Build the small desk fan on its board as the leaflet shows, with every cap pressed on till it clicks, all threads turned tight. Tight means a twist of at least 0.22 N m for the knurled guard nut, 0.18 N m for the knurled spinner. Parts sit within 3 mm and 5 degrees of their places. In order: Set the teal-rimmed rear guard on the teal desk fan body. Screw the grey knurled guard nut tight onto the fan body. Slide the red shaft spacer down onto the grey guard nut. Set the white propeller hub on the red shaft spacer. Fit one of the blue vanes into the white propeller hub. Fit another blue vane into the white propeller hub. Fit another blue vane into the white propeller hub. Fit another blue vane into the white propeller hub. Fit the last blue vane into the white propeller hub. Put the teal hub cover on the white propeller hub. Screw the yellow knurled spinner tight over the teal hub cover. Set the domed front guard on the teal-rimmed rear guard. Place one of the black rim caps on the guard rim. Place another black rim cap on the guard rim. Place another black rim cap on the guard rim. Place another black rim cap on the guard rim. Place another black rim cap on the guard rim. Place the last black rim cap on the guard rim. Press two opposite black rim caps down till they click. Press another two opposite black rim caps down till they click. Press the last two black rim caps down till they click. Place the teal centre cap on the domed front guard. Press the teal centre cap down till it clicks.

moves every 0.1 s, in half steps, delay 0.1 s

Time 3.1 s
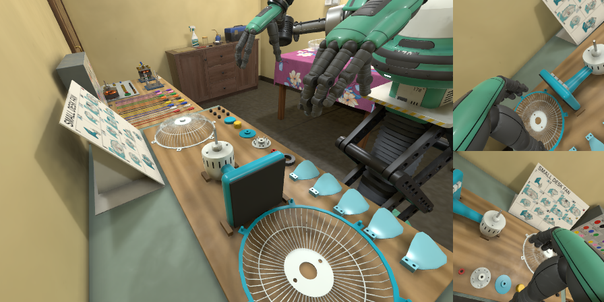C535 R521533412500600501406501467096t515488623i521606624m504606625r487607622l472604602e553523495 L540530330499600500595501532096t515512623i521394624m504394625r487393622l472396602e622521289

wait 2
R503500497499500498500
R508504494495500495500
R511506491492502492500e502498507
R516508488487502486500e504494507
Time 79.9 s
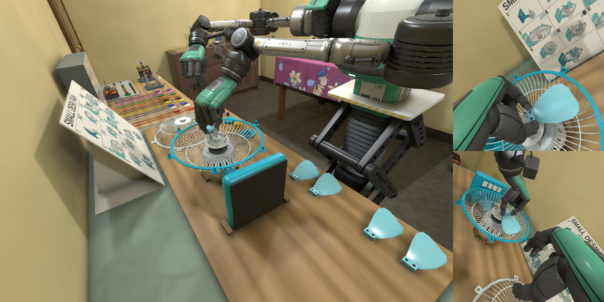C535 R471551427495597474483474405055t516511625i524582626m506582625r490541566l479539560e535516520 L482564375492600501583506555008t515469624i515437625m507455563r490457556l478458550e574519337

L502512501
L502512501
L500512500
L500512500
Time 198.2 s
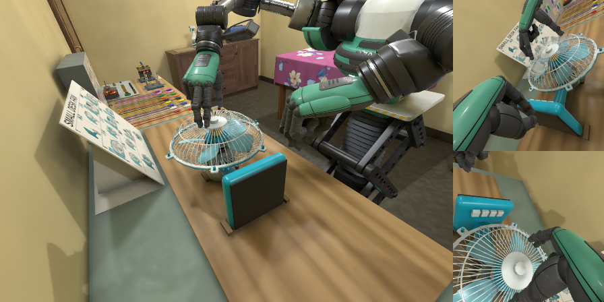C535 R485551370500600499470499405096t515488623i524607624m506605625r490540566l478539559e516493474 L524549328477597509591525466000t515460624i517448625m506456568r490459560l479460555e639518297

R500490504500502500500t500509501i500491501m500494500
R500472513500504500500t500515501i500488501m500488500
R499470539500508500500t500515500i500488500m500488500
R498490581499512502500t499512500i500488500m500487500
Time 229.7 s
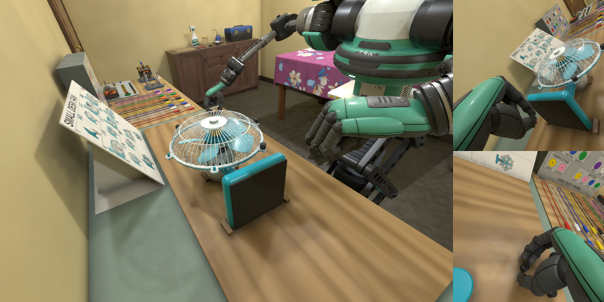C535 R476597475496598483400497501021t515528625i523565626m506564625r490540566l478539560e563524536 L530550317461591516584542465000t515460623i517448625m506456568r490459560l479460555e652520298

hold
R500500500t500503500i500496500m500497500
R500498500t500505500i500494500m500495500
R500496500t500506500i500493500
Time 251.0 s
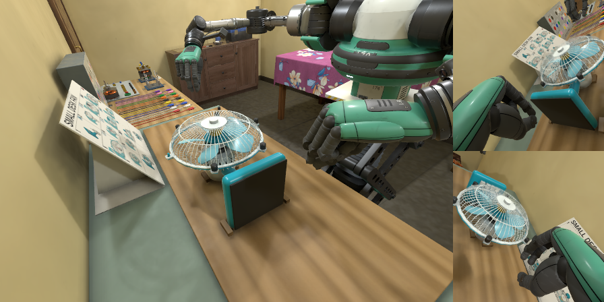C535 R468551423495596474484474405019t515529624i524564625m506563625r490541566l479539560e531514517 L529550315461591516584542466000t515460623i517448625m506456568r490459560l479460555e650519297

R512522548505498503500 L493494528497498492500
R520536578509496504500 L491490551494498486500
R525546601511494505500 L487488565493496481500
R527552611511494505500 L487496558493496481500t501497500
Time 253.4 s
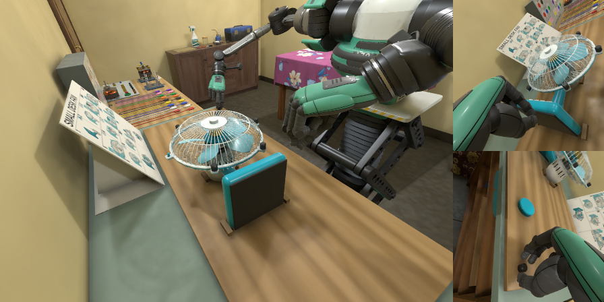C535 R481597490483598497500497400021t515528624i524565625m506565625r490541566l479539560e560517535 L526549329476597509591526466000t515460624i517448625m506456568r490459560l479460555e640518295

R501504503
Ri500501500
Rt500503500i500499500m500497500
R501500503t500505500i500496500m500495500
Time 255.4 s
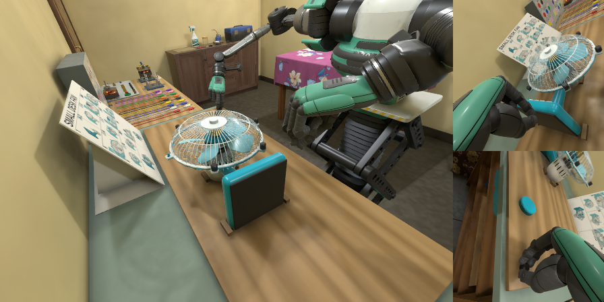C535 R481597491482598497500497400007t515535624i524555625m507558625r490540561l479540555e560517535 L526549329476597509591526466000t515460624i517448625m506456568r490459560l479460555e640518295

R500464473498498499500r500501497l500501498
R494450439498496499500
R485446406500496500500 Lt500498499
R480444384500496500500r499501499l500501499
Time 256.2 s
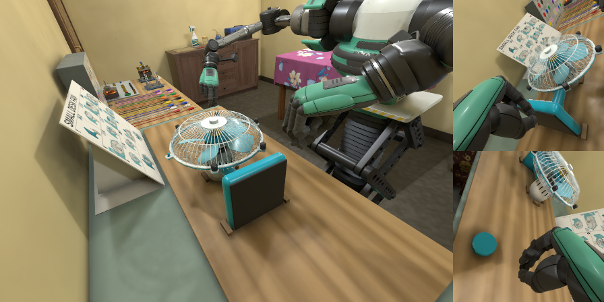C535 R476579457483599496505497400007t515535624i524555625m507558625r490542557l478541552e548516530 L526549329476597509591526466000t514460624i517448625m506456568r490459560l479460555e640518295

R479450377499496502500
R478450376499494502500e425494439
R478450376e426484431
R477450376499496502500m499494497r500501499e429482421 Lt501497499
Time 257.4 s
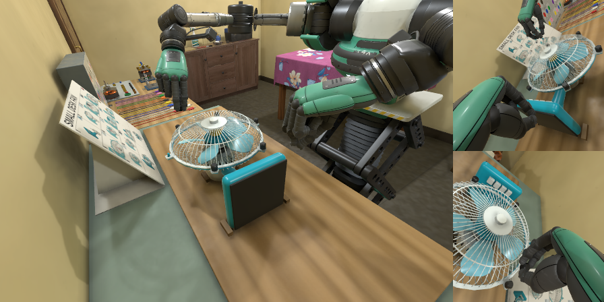C535 R462548380484599494516497401006t515535624i523554625m506558625r490543556l478541551e511509477 L526549329476597509591526466000t515460624i517448625m506456568r490459560l479460555e640517296

R478494374499492502500
R481538396499492502500
R488578428499494502500
R491584464499496502500
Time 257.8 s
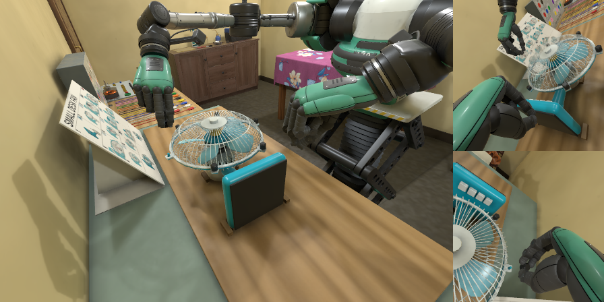C535 R458551356485599493521497402006t515535624i523554625m506558625r490543556l478541551e512508447 L526549328476597509591526466000t515460624i517448625m506456568r490459560l479460555e640518296

R494562488
R496530500t499508497i500497499m500494497
R498512504t499507498i500498500m500495498
hold
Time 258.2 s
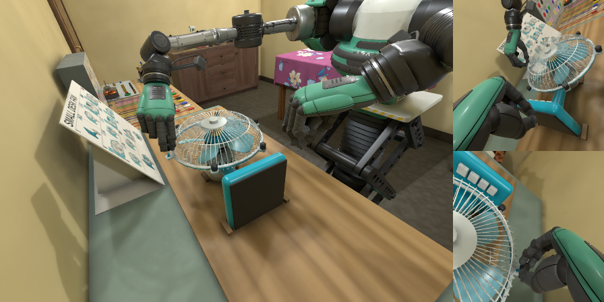C535 R457561353484599493522496403006t515535624i524554625m506558625r490543556l478541551e514515439 L526549329476597509591526466000t515460624i517448625m506456568r490459560l479460555e640518295

hold
hold
hold
hold
hold
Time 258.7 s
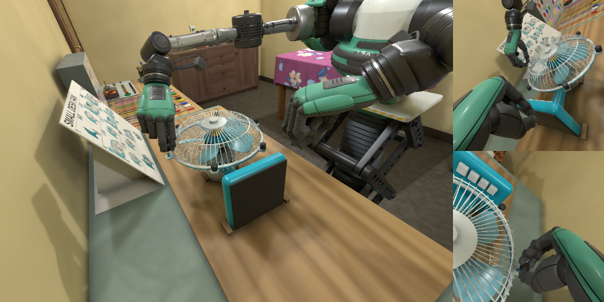C535 R457562353484598493522496403006t515535624i524554625m506558625r490543556l478541551e514515440 L526549329476597509591526466000t515460624i517448625m506456568r490459560l479460555e640518295

hold
R500502500
R497506501
R496510498499500502500
R496510498
R500510500
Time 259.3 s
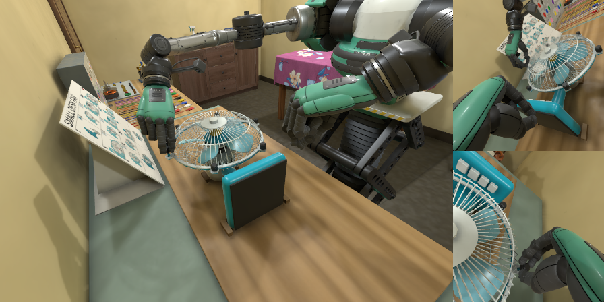C535 R457563353484598493522496403006t515535624i524554625m506558625r490543556l478541551e514516439 L526549329476597509591526466000t515460624i517448625m506456568r490459560l479460555e640518296

R500510500
R500512500
R500512500
hold
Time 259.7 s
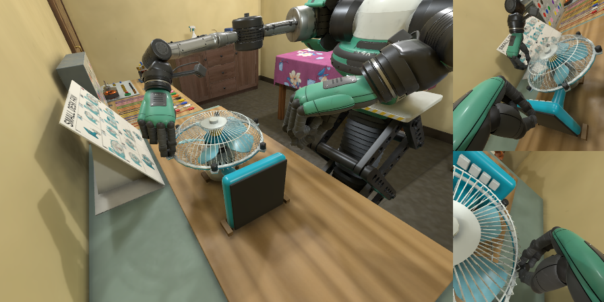C535 R456565353483598492522496403006t515534624i524554625m506558625r490543556l478541551e514517439 L526549329476597509591526466000t515460624i517448625m506456568r490459560l479460555e640518296

R500502500
hold
hold
R500500500t500504499i500499499m500497498
R500498500t500501500i500499500m500499500
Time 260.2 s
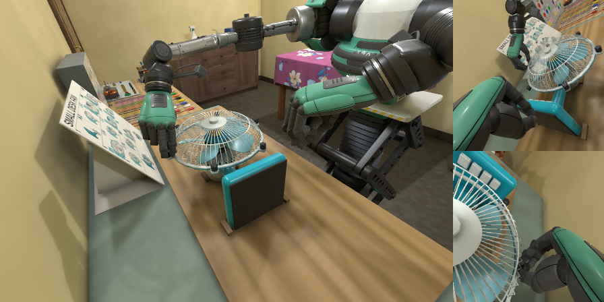C535 R456566353483598492522496403006t515535624i524554625m506558625r490543556l478541551e514517439 L526549329476597509591526466000t515460624i517448625m506456568r490459560l479460555e640518296

Rt500499500i500501500m500501500
Rt500498500i500502500m500502500
R500498500t500498500i500503500m500502500
Rt500497500i500503500m500503500
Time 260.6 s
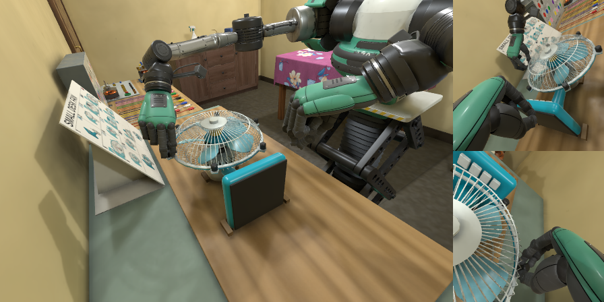C535 R456566353483598492522496403009t515533624i524555625m506559625r490543556l478541551e514517439 L526549329476597509591526466000t515460624i517448625m506456568r490459560l479460555e640518296

Rt500497500i500505500m500503500r500500501l500500501
Rt500499500i500507500r500499502l500500503
Rr500498506l500499503
Rr500499504l501498505
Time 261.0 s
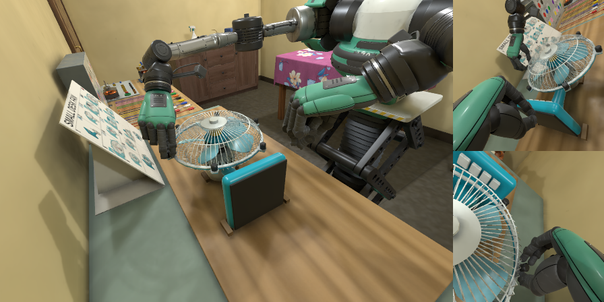C535 R456566353483598492522496403016t515530624i524559625m506562625r490543557l478541551e514517439 L526549329476597509591526466000t515460624i517448625m506456568r490459560l479460555e640518296

Rm501501500l501499503 Lt501498499
Rr500500502l500500503
Rl500500502
Rr500500502
R504488500r500500502l501500501
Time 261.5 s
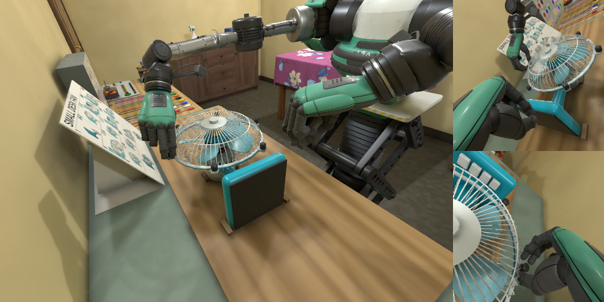C535 R456566353483598492522496403019t515530624i524564625m507564625r490541563l478540557e514517439 L526549329476597509591526466000t515460623i517448625m506456568r490459560l479460555e640518296

R508468502r500500502l501500501
R508454502
R507454503r500499501l500499501e497472512
R508466502r500499501
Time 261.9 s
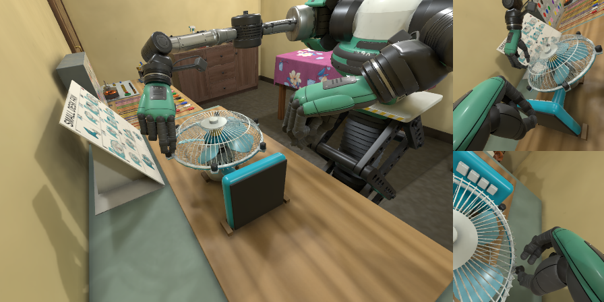C535 R457560353483598492522496403019t515530624i524564625m507564625r490541565l479540559e513515441 L526549329476597509591526466000t515460623i517448625m506456568r490459560l479460555e640518296

hold
hold
hold
hold
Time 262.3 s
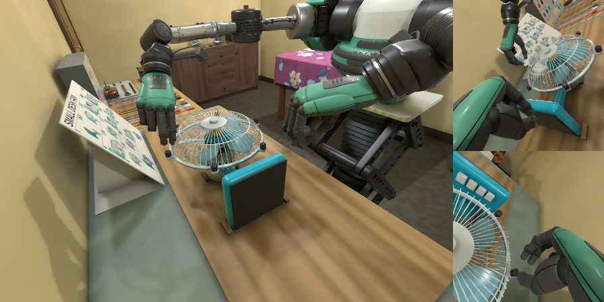C535 R459556353483598492522496403019t515530624i524564625m507564625r490540566l478539559e513512442 L526549329476597509591526466000t515460623i517448625m506456568r490459560l479460555e640518296

Lt500501500i500501500
Lt513491498i499488503m500501505r499500501
Lt534480491i498454501m499496531r500503515l501501504
Lt544466478i504427486m497457556r497482549l499498528
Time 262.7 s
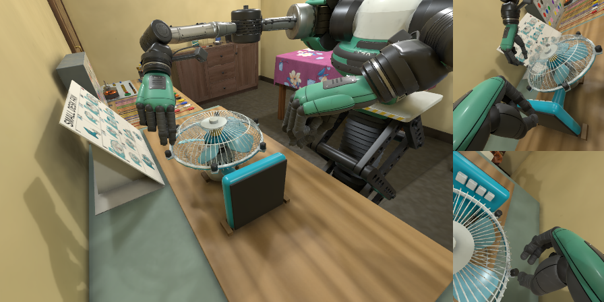C535 R458556353483598492522496403019t515530624i524564625m507564625r490540566l478539559e513512442 L526549329476597509591526466000t523456623i516440627m506457572r490460561l479460555e640518296

Lt534458465i508428471m497402535r492432555l490467548
Lt508455459i509455473m496398500r493400522l479425531
Lt494467470i507479482m503436477r496420491l481421500
Lt494483483i504494494m502487491r500463482l490458488
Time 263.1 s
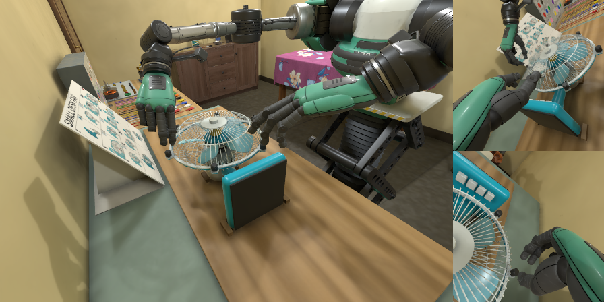C535 R458556353483598492522496403019t515530624i524564625m507564625r490540566l478539559e513512442 L526549329476597509591526466031t563406582i523363604m502358613r483380615l464408604e640518296

Lt497498499i499505505m502508506r500488490
Lt498515510i492535522m500547520r500519511l501507505
Lt490530515i490568525m500588499r503567515l506537512
Lt479541509i495578514m502586466r506594482l515569493
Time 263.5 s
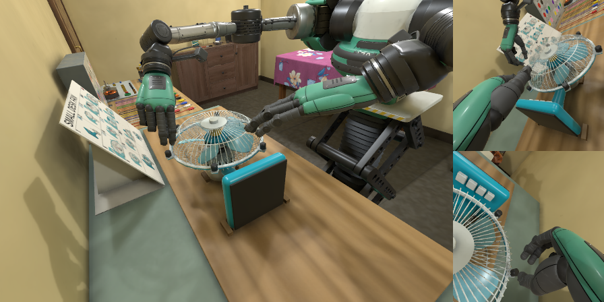C535 R458556353483598492522496403019t515530624i524564625m507564625r490540566l478539559e513512442 L526549329476597509591526466016t557400579i522371612m504368618r483364605l460386593e640518296

Lt469542496i499552502m503553452r506571453l516565466
Lt477529494i501523497m502516469r503530452l505536458
Lt487516497i500506498l505508474
Lt495505498i501504499m500500494r501501492l503500491
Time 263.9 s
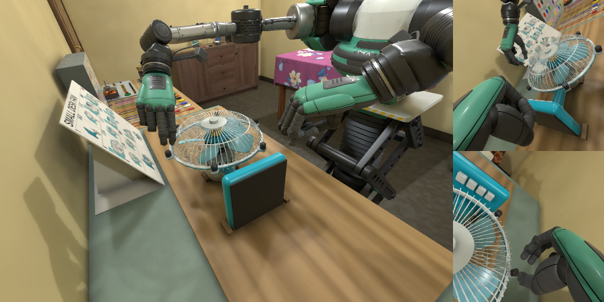C535 R458556353483598492522496403019t515530624i524564625m507564625r490540566l478539559e513512442 L526549329476597509591526466000t529448583i516446626m506456580r489459574l475461569e640518296

Rt501500500 Lt498502499i500502499m500500496l501500497
Rt515506500i501511502m500505502r500500501 Lt497503498i501504499
Rt539523491i502538498m500529505r500500517l501499504 Lt498502499
Rt548540476i502561486m499559498r497527549l497508529
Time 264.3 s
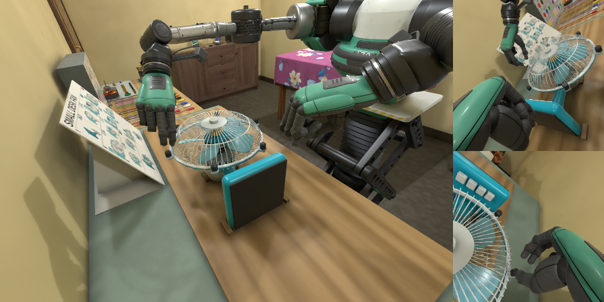C535 R458556353483598492522496403020t519531625i524567626m507565626r490540566l478539559e513512442 L526549329476597509591526466000t523455581i517451625m506456575r490460566l478461560e640518296

Rt534553462i501562472m498569484r493579546l488543544
Rt503553458i500536478m498555474r493598514l477575524
Rt493533472i500516487r496575482l484570498
Rt489515489i500506494m499508494r500522488l494537487
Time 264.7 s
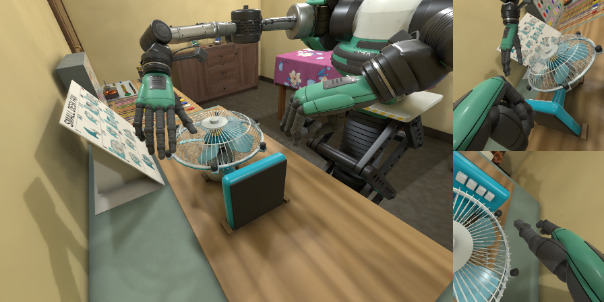C535 R458556353483598492522496403031t566595581i526637603m505645610r483626613l461596603e513512442 L526549329476597509591526466000t522456581i518452625m506456575r490460566l478461560e640518296

Rt499499501i497493507m499491507r500503497l501513491
Rt496488509i491463524m499453521r501475514l501498502
Rt489474512i491430527m500411501r504433510l507462513
Rt477461508i495423514m502412462r506410476l515427495
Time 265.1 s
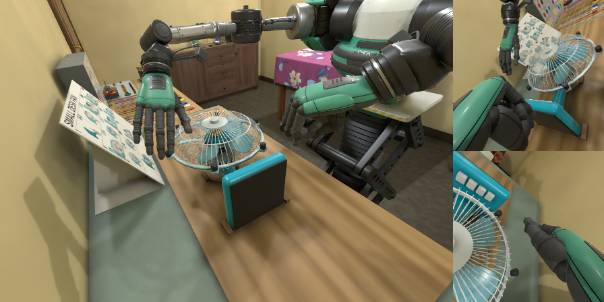C535 R458556353483598492522496403008t557594583i520618618m504617624r484622614l460614593e513512442 L526549329476597509591526466000t522456581i518452625m506456575r490460566l478461560e640518296

Rt467455495i499449502m503447453r505434450l515432467
Rt475468493i500476497m502485470r503473457l505463458
Rt486485495i499495499m500497491
Rt496496498i500498499m500499494r501499493l504500494
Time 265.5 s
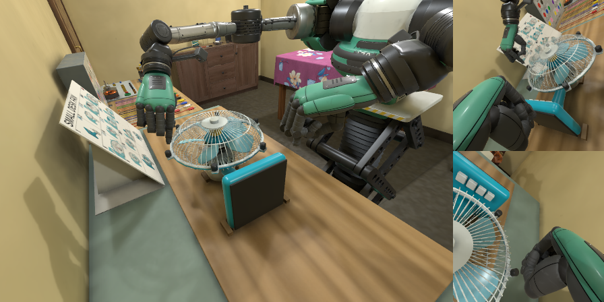C535 R458556353483598492522496403000t527550583i517555627m506544581r489541573l474539569e513512442 L526549329476597509591526466000t522456581i518452625m506456575r490460566l478461560e640518296

R500496504498502499500t498498499i501496499m500500495l501500497 L499500502
R495486529488512492500i501495499 L494504517504500506500
R489478559477524484500 L484510539507500512500
R485482600464534478500 L472520567515500520500
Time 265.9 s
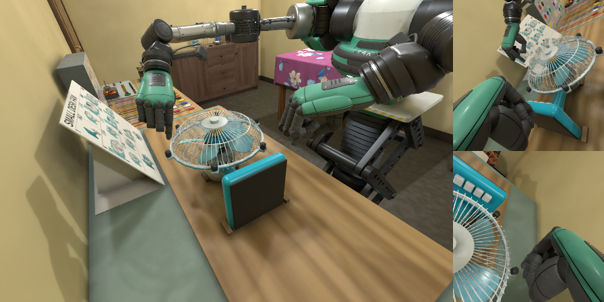C535 R458555355485598490519493402000t522545581i517550625m506543575r490540567l478539560e512512446 L525550330474596510590527467000t522456581i518452625m506456575r490460566l478461560e640518296

R487492625456538477500e499530686 L462526584518502527500
R489512634449542478500e525544692 L462534588521502530500
R493530621447544481500e544552667 L466538579519502529500
R496542582455536487500 L480536550514502522500
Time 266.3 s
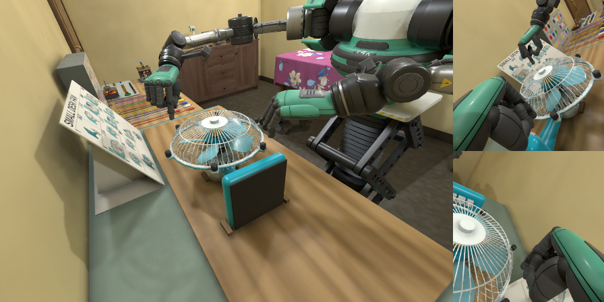C535 R456553377493593464490463407000t521545581i517548625m506543574r490540566l478539560e511518482 L518555345459589521584546470000t522456581i518452625m506456575r490460566l478461560e636523296

R499544544468526493500 L491530522507502512500
R500530513484514497500 L499516502505500504500
hold
hold
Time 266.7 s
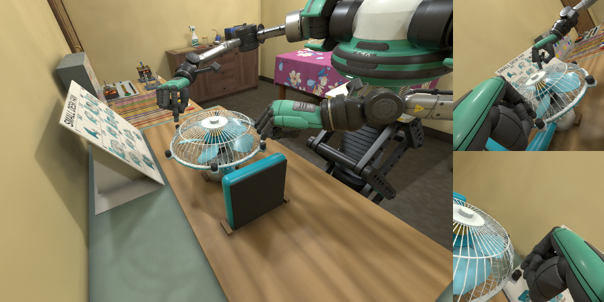C535 R455561388489582444470444423000t521545581i517548625m506543574r490540566l478539560e518527498 L515561352450582528578556473000t522456581i518452625m506456575r490460566l478461560e634529297

hold
R503508504 L502506501
R505514504 L502514501
R505516504 L502516501
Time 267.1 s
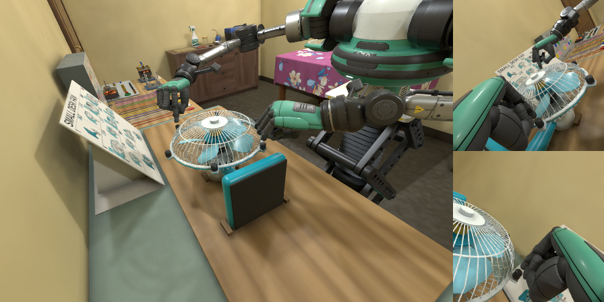C535 R455561388489582444470444423000t521545581i517548625m506543574r490540566l478539560e518527498 L515561353450582528578556473000t522456581i518452625m506456575r490460566l478461560e634530297

R502514501 L500512500e500498500
R500514500 L500510500
R499516502 L501512498
R499520502500500500500i500499500 L501516498
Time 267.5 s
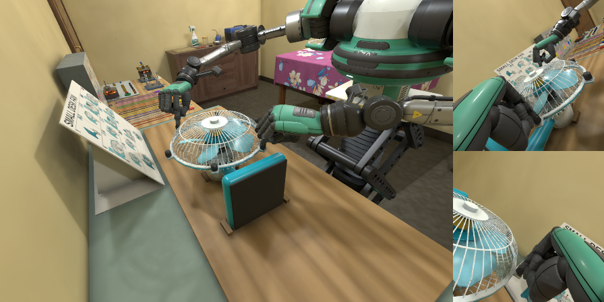C535 R456564389489582444470444423000t521545581i517548625m506543574r490540566l478539560e519528498 L515563353450582528578557473000t522456581i517452625m506456575r490460566l478461560e634530297

R498524499 L499520497i500501500
R496528498 L497524496i500502499
R496532498i500497499 L497526496499500497500i500503499
R496536498 L495530497i500503499
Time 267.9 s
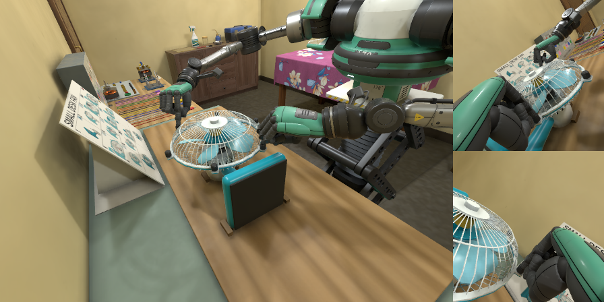C535 R456565389488582443470443424000t521545581i517550625m506543574r490540566l478539560e519530498 L516564353449581528577557473000t522456581i517449626m506456575r490460566l478461560e634530297

R495540497i500496499 L495534497
R493542497i501494498
hold
Li501507498
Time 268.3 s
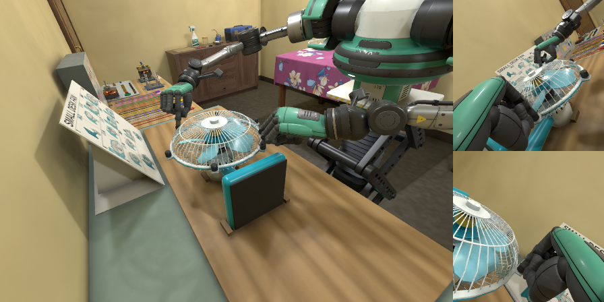C535 R456565389488581443471442424000t521545581i516552626m506543574r490540566l478539560e519531498 L517564352448581528576559473000t522456581i516446626m506456575r490460566l478461560e635531297

Li501508498
R494538495i501492497 L488530497i501509497
R494528495 L488520497i501510497
R495514493 L489510499i502512496
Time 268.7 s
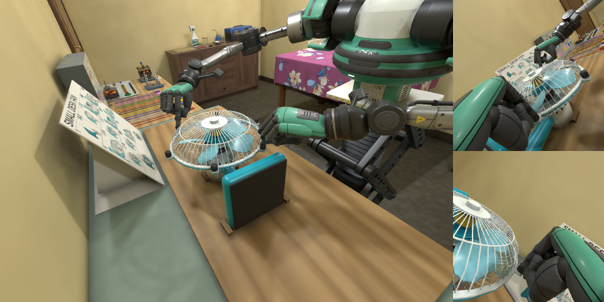C535 R456565389488581442471442424000t521545581i516552626m506543574r490540566l478539560e519531498 L516564353448581528576559473000t522456581i516447626m506456575r490460566l478461560e635531297

R496500494i502489496 L491500500
R498488495 L494490499i502511496
R499482497i501494498 L497484501
R502476501i501495498 L500478500
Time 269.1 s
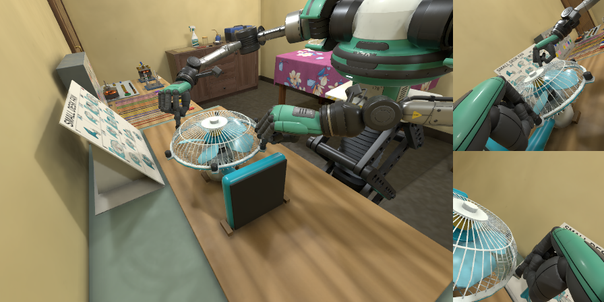C535 R456564388489582444470443423000t521545581i518546624m506543574r490540566l478539560e519529499 L515563352450582528578556473000t522456581i518454624m506456575r490460566l478461560e634530297

R510470507i499503501 L495472497i500501500
R519468511i499504502 L483470490i500498501
R544474528i499505502e521470544 L455474474
R570484543i500502501 L428484456i500498501
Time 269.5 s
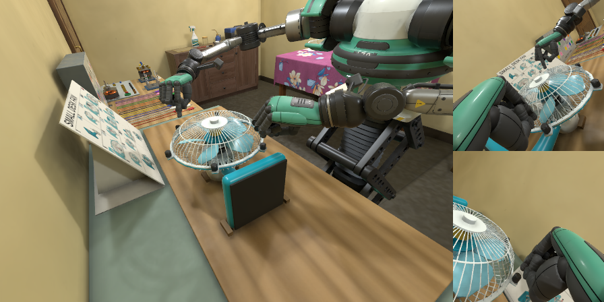C535 R459557390489582444470444423000t521545581i517546624m506543574r490540566l478539560e519526501 L512557351451582528578556473000t521456581i518455623m506456575r490460566l478461560e632527297

R587492555i500501500 L411492446i499498501
R593500556 L407500444i499498501
R588510551 L414510448
R575518543 L429518455
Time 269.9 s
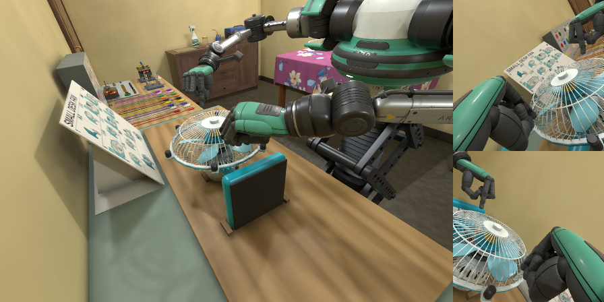C535 R474556399489582444470444423000t521544580i518546624m506543574r490540566l478539560e529520515 L497556342451582528578556473000t522456581i517453624m506456575r490460566l478461560e620527299

R547522527 L455524469
R521524512 L480524486
R505516503 L495518496
hold
